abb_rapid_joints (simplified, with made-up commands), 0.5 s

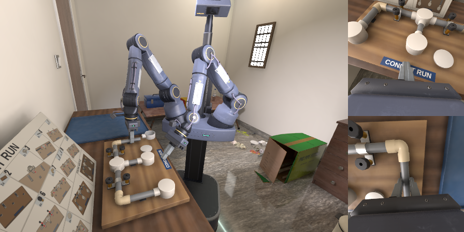R joints 26 22 5 123 -43 33 -114, 348 -337 38, 3 -4 -100, -79 -61 0, 19. L joints -64 64 -34 114 -29 -25 37, 442 -124 35, 50 -46 -73, -67 -74 1, 0. Torso joints 532. Base. Camera 1032 40 478, -91 -19 -36, -22 97 4
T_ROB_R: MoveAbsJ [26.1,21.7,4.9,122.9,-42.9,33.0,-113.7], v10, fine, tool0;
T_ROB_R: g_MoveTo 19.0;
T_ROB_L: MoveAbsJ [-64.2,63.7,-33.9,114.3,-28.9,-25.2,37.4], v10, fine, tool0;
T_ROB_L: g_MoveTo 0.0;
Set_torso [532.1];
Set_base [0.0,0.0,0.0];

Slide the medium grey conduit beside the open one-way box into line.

T_ROB_R: MoveAbsJ [28.6,20.5,5.6,123.2,-42.9,32.4,-119.6], v20, fine, tool0;
T_ROB_R: g_MoveTo 0.3;
T_ROB_L: MoveAbsJ [-62.9,65.3,-32.8,113.4,-29.9,-23.4,37.8], v30, fine, tool0;
Set_torso [530.6];
Set_base [0.0,-0.1,0.0];
